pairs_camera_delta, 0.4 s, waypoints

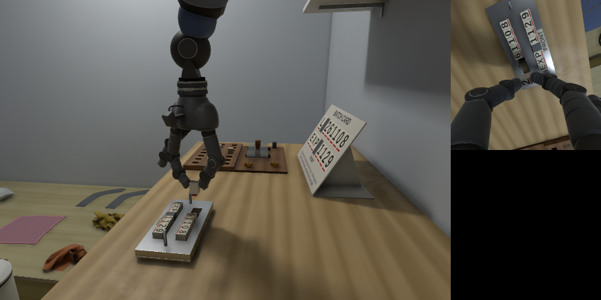R -62 60 622, 2 96 28, -83 -14 54, 63, tips 0 -18 177, 15 17 178, -15 118 160. Base. Camera 1122, -1 -96 -27

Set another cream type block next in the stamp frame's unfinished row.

position x=-2 y=+25 z=-22 rotation rx=-0.2 ry=+0.0 rz=+0.1 grip=-15 thumb thumb_x=+0 thumb_y=+4 thumb_z=-2 index index_x=+0 index_y=-7 index_z=-2 middle middle_x=+0 middle_y=+0 middle_z=+0 | base forward=+0 left=+0 turn_left=+0.0
